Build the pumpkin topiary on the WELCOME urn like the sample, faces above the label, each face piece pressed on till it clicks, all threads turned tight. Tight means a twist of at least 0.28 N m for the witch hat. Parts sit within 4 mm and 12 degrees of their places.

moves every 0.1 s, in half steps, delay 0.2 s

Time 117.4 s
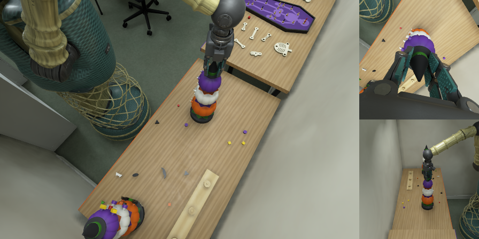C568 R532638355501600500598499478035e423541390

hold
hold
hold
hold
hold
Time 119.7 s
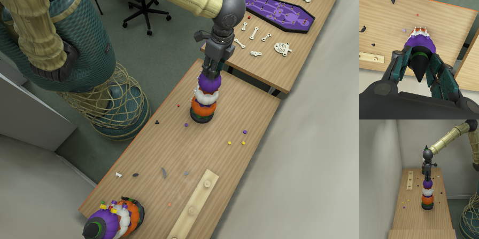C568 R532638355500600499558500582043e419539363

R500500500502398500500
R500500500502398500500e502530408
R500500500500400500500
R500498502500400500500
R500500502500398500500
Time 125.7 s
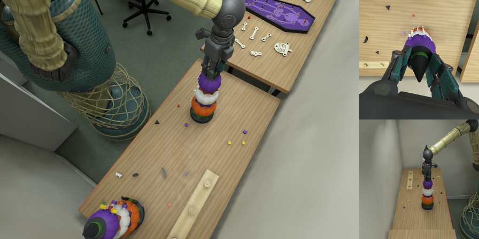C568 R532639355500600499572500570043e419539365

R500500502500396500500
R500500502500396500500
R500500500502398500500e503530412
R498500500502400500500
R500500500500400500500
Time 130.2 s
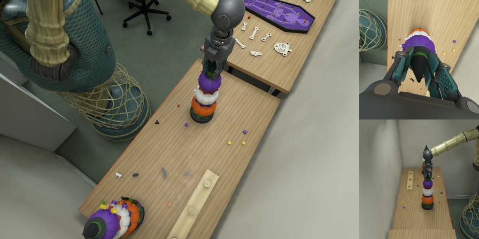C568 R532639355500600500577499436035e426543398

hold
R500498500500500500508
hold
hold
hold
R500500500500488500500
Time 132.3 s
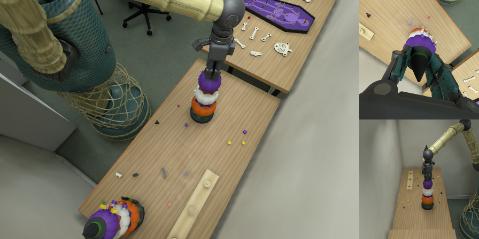C568 R532639355500600500507500600043e418543343

R500500502500396500500
R500500500500396500500e510542426
R500500500500396500500
R500500500502396500500
R500500502501408502500
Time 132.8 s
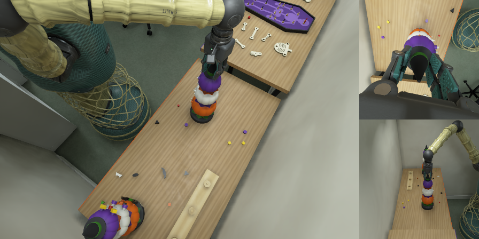C568 R532640355500600499421501561043e420553322

R500500502500428500500
R500500502500454500490
R500500502500480500500
hold
hold
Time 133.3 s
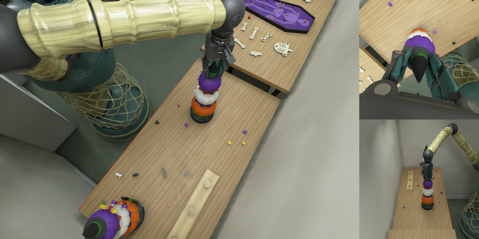C568 R532640355500600500400500494043e422561311

R500500502500512500500
R500500502500534500500e498490510
R500500500500560500500
R500500500500586500500
R500500500500602500500
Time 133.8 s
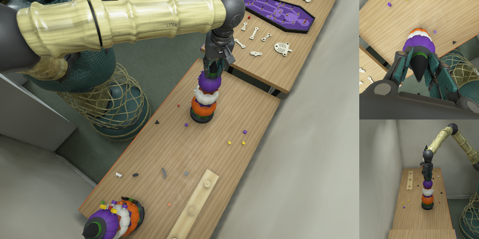C568 R532640355500600500400500500035e422560312

R500500500498606501500e491458564
R500500500498606501500
R500500500498606500500
R500500500498608500500
R500500500498606500500
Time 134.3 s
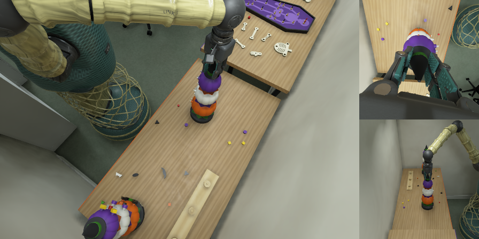C568 R532640355500600500438500579035e420550326

R500500500498606500500e497472582
R500500500498606500500
R500500500500606500500
R500500500498606501500
R500500500498606501500
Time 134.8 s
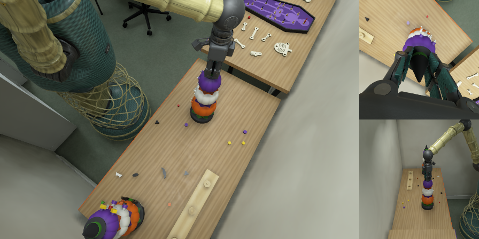C568 R532640355500600500533500594035e419542348

R500500500498606500500
R500500500498606500500
R500500500498606501500e515506592
R500500500498606501500
R500500500498606501500
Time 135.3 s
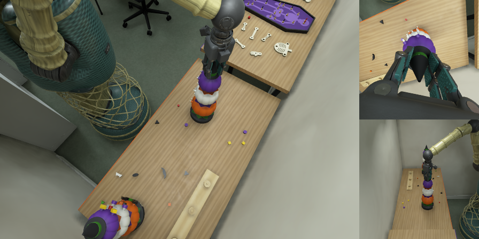C568 R532640355501600500597499523035e421539374

R500500500498602500500
R500500500498596500500e518518572
R500500500498588500500e509508531
R500500500498574500500e500500498
R500500498500552500500
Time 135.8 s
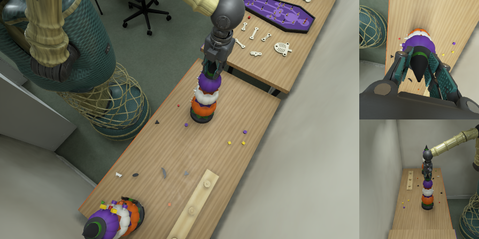C568 R532639355501600500575500433035e425543397

R500500500500526500500
R500500500e500500500
hold
hold
R500500500500500500508
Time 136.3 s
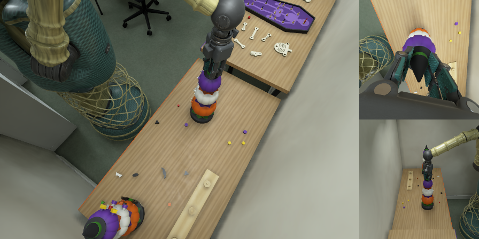C568 R532640355500600499542499409035e426543398

hold
hold
hold
R500500500500492500500
R500500500500474500500
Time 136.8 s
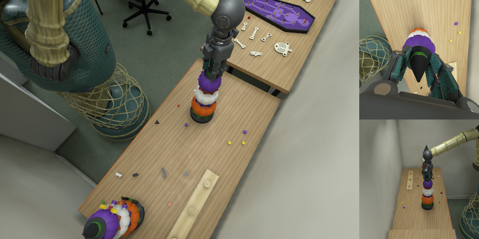C568 R532640355500600500542499409043e426543397

R500498500500450500500
R498498500500422500500
R498500501500402500500
R500500500500394500500e482486405
R500498500500394500500
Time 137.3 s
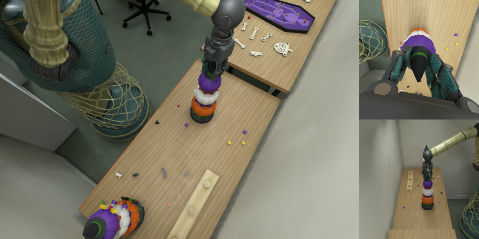C568 R532640355500600499571499430043e424541389

R500498500502394500500
R500500502502394500500
R500500502500394500500e491508401
R500500500500394500500
R500500500502394500500
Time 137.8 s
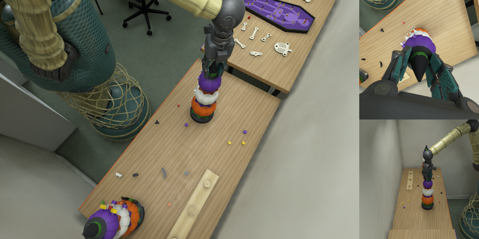C568 R532640355500600499599500512043e420539364

R500500500502396500500
R500500502500394500500e501528412
R500500502500394500500
R500500500500394500500
R500500500502394500500
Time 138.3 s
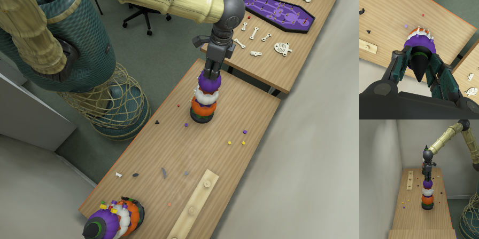C568 R532640355500600499534501594043e419544340

R500500502502394500500e509542422
R500500500500394500500
R500500500500394500500
R500500502500394500500e513546439
R500500502500394500500
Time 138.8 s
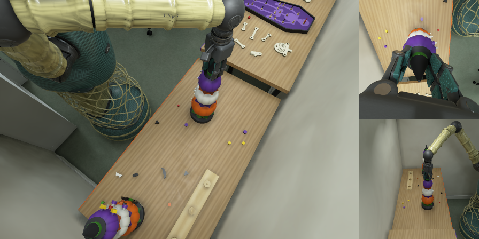C568 R532640355500600500439500580043e420555319

R500502500500402500500
R500500500500420500500
R500498502502446500480e508526473
R500500502500472502500
R500502500500492500500
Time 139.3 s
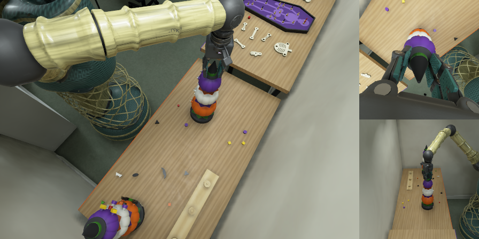C568 R532640355500600499400500501043e423565306

hold
R500500500500508500500
R500500500500526500500
R500502500500550500500
R500502502500576500500e491470531
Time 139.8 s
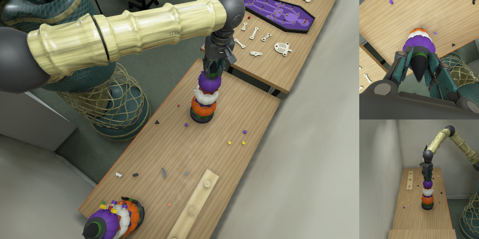C568 R532640355500600500401500490036e424567305

R500502502500594500500
R500502500498600500500
R500502500498600501500e489460553
R500502500498598501500
R500502500500600500500
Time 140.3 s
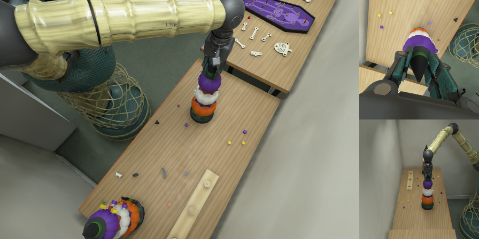C568 R532640355500600500418500557035e421558314

R500502500500600500500e492462566
R500502500500602502500
R500502500500602502500e497466573
R500502500498600501500
R500502500498600501500e499472580
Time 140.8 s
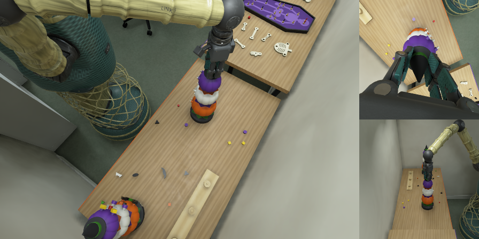C568 R532640355500600500498500600035e419548331

R500502500498602501500
R500502500498600501500
R500502500498594501500
R500502500498574501500e504490567
R500500500498556501500
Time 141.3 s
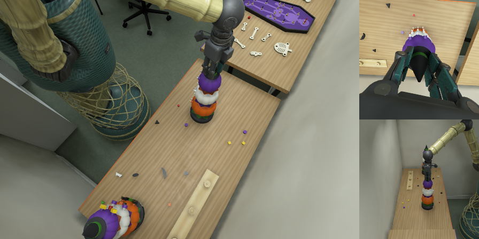C568 R532640355501600501580499560035e419541352

R500500498498538501500
R500500500498528501500
R500500498498526501500
R500500498498526501500
R500500500498526501500
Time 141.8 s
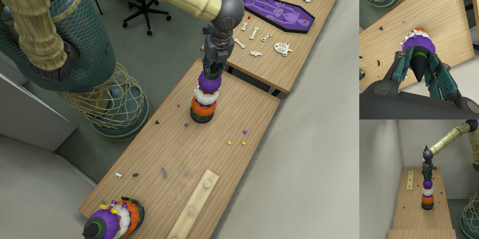C568 R532640355501600500599499515035e420539365

R500500500500526502500
R500500500500526502500
R500500498500526502500
R500500498500526502500
R500500500500524502500
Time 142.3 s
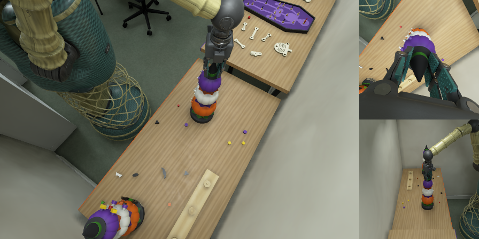C568 R532640355501600500600499490035e420539372

R500500500500518502500
R500500500500512502500
R500500500500510502500e503502503
R500500500500510502500
R500500498500510502500
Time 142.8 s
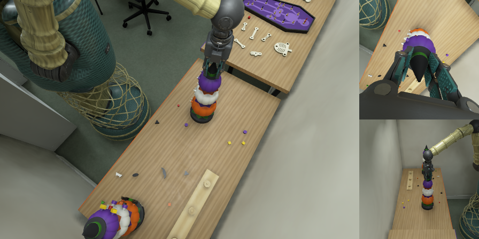C568 R532640355501600500596499473035e421539376

R500500500500512502500
R500500500500512502500
R500500500500510502500
R500500500500512502500
R500500500500512502500
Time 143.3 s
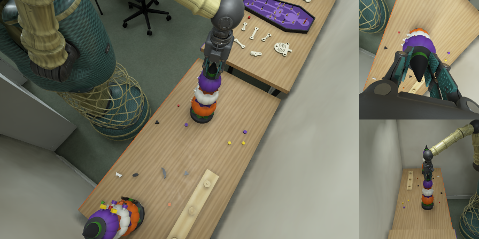C568 R532640355501600500594499465035e421539378

R500500500500512502500
R500500498500512502500
R500500500500512502500
R500500500500500500500
hold
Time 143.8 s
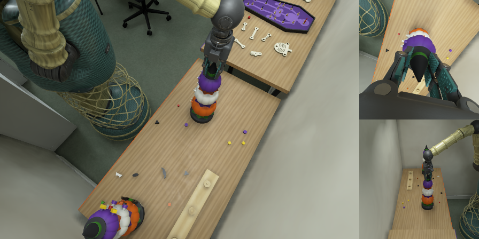C568 R532640355501600500591499458035e422539380

hold
hold
hold
R500500500500498500524
hold
hold
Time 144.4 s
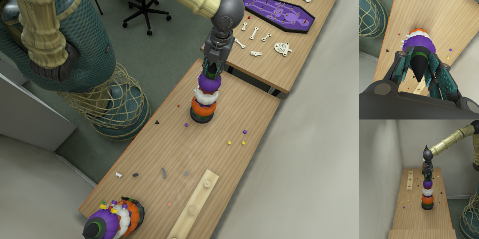C568 R532640355501600500590499457035e422539380

R500500502500498500500
R500498502
R500492500
R500482500
R500468500
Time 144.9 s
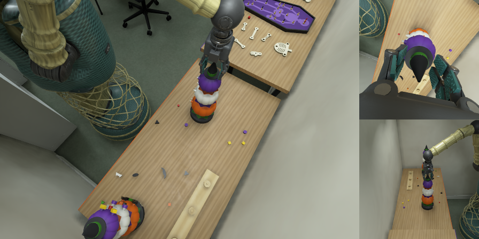C568 R532640355501600500591499458060e422539380

R500454500
R500450502
R500452502
R500462500
R500476500
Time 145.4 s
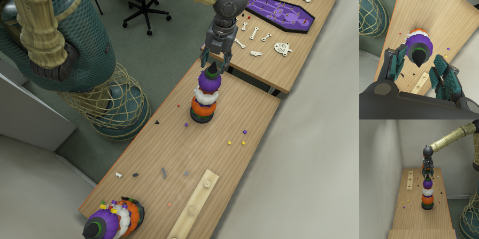C568 R532629355501600500591499458060e419538381

R500488500
hold
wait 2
R502500500
R506500499 B498500500
R509500498 B495500500
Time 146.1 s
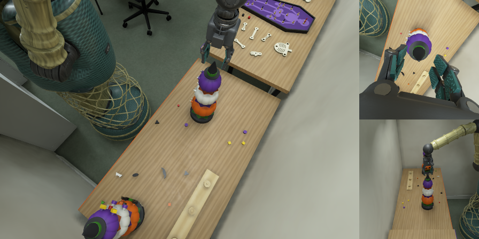C568 R532625355501600500591499458060e418537381

R511500498 B493500500
R513498499 B492500500
R519500498 B491500500
R523500497 B489500500
R526500496 B487500500
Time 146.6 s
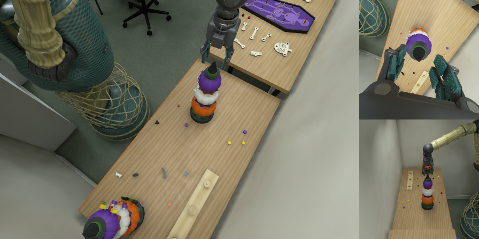C568 R532625355501600500591499458060e417538381

R526498496 B486500499
R528500496 B485500499
R532500495 B484500500
R532500495e526514486 B484500500
R530500495 B484500500
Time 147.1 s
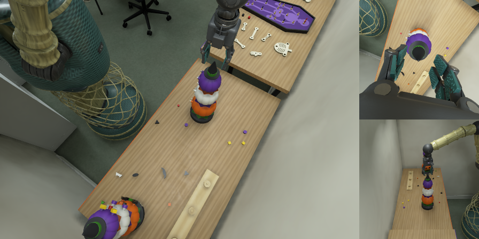C568 R532625355501600500591499458060e417542381

R532500493 B484500500
R530500495 B484500500
R530500497 B484500500
R528500496 B485500500
R528500496 B487500500
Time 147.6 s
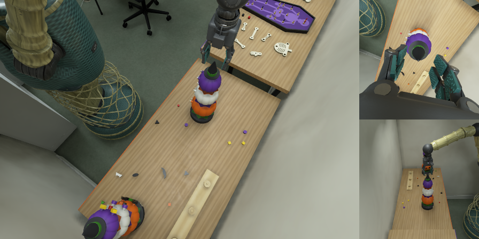C568 R532625355501600500591499458060e416546379

R526500496 B488500500
R521500497 B489500500
R517498498 B490500500
R515498499 B492500500
R513502499 B494500500
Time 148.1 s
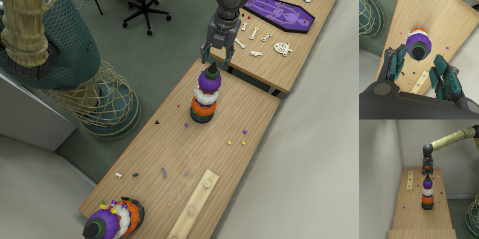C568 R532625355501600500591499458060e415550379

R511502498 B496500500
B497500500
hold
hold
hold
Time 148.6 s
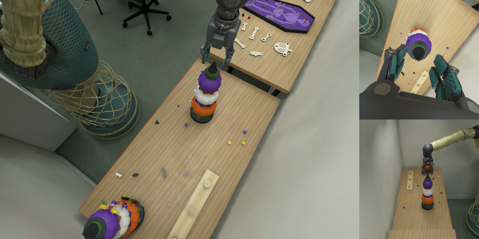C568 R532625355501600499591499458060e414552379

hold
R489508485500498500500
R478518464500496500500
R464532436500492500500
R452546417500488500500
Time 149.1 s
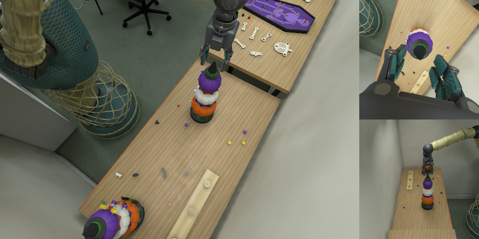C568 R531626354501600499591499459060e414552378

R446556407502484500500
R444560406502480500484
R444562406500476500500e471494423
R448566409500472500472
R449570414501472502500
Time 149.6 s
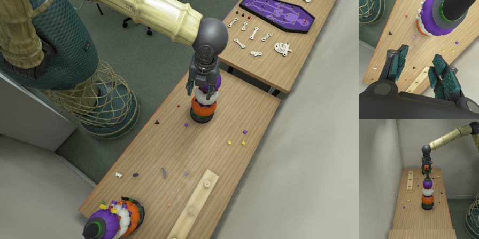C568 R517640330501600501596499473046e407548365

R450576416501472502500
R453582421500474500500
R453586423498476500500
R452590425498480500500e492524430
R454592427498482500500e493528428
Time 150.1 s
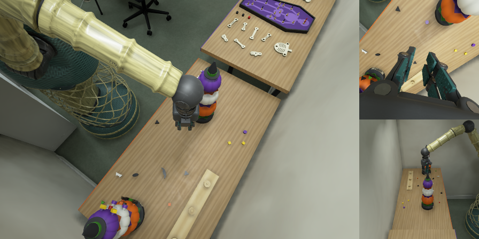C568 R503661307500600502600500499027e401551343

R453594429498482500500
R454594433498482500500
R455596438498484500500
R457600438498486500500
R459604441498486500500e505546437
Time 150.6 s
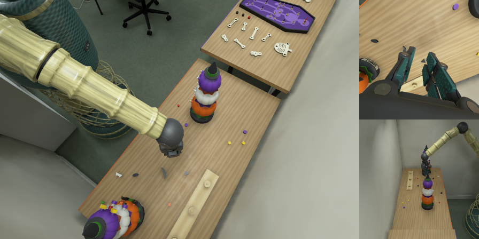C568 R491687287499600500599500516027e400558325

R460608445498486500500
R469602458499490498500
R478590472499494498500
R487566487500496500500
R493538494
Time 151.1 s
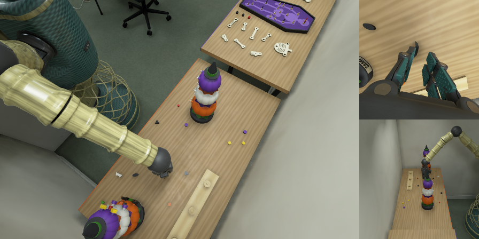C568 R481716273500600500596500527027e402571309

R498514500
R500502502498500500500
hold
hold
hold
